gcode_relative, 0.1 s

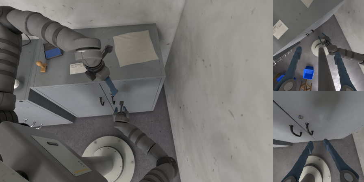R 419 89 627, 37 43 -82, 71 -70 -5, 40. L 399 117 1060, 0 0 -100, -6 -100 0, 124. Camera 240 -189 1707, 31 23 -92, 58 -81 0

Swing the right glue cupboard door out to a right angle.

T1 G91 G1 X-1.7 Y12.1 Z-12.5 A0.5 B-1.2 C1.5 S39.7
